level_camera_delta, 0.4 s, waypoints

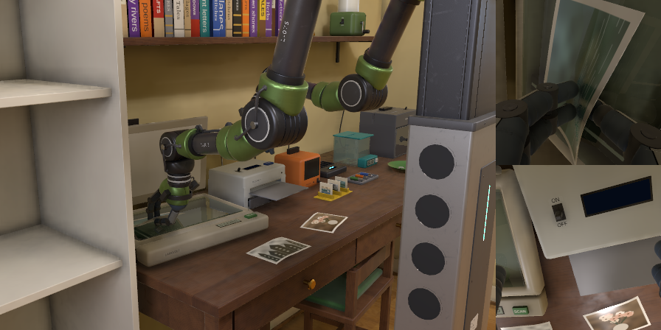R 16 359 1627, -8 100 1, 75 6 65, 126, tips 0 -75 146, 12 74 147, -12 74 147. L -245 477 1334, -51 74 43, 57 67 -48, 0, tips 0 9 147, 12 -9 148, -12 -8 148. Camera 546, 0 24 97, 100 0 0

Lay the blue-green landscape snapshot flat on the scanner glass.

R500500500500500500500 L502501501485500483501t500493497i500505498m500505498
